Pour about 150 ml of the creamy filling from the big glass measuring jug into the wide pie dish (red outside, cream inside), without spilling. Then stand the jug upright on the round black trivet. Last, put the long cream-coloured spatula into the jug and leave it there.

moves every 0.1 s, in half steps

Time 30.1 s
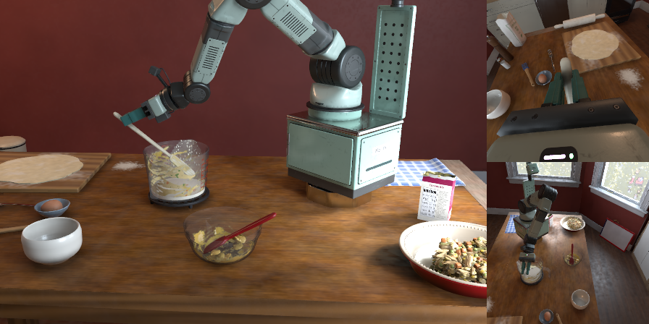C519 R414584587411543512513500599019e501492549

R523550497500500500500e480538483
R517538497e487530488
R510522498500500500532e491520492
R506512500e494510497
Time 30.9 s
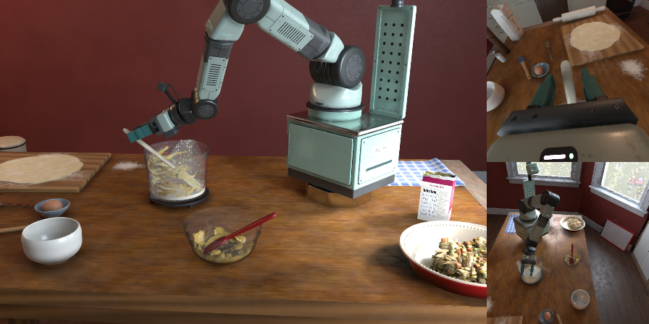C519 R418593586410543512513500599051e498499546

hold
hold
R510488498500500500515
R523472497500500500524
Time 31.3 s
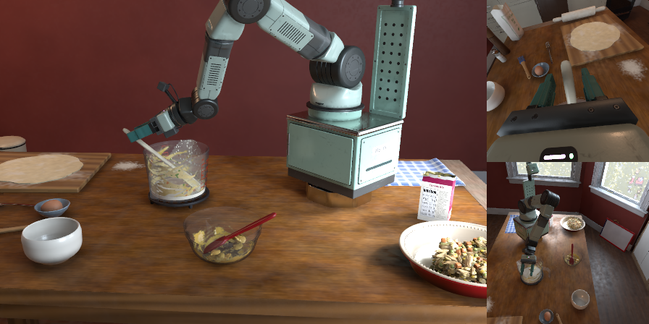C519 R419592586410543512513500599051e499498546

R532454495
R535440495500500500531
R524430492
R506428494500500500511e550436526
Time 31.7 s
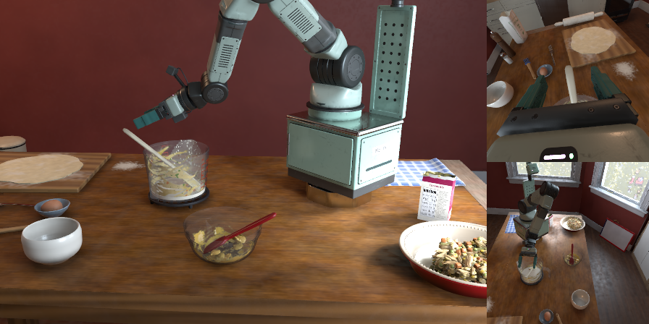C519 R425580585410543511513500599084e509486547

R493438496e539450526
R487456496e526470516
R489476497e511486508
hold
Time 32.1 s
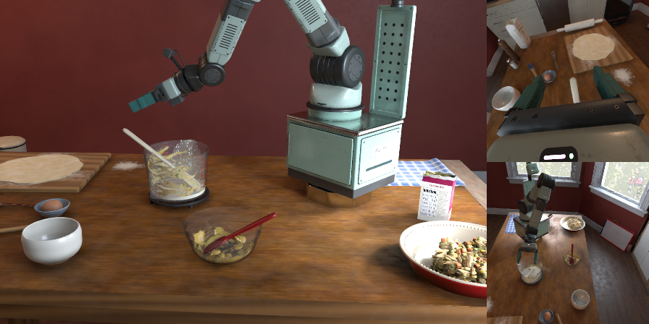C519 R423570584410543512513500599093e515478551

R500500500
hold
hold
hold
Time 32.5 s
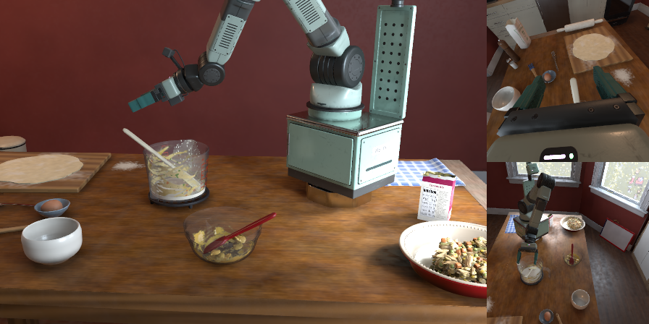C519 R423570584410543512513500599093e515478551

hold
hold
hold
hold
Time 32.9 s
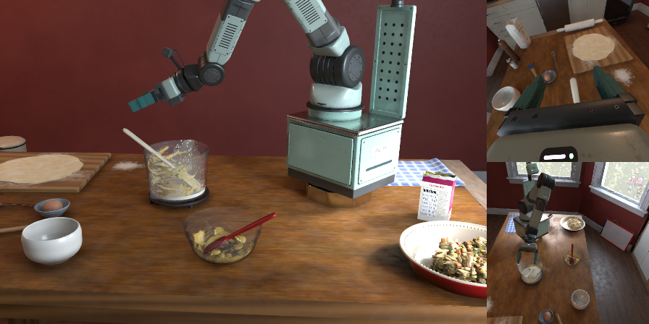C519 R423570584410543512513500599093e515478551

hold
hold
hold
hold
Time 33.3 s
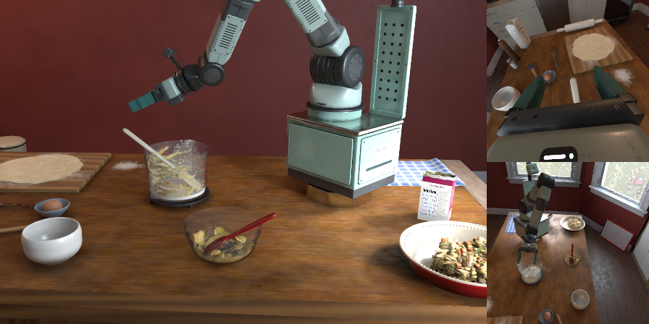C519 R423570584410543512513500599093e515478551

hold
hold
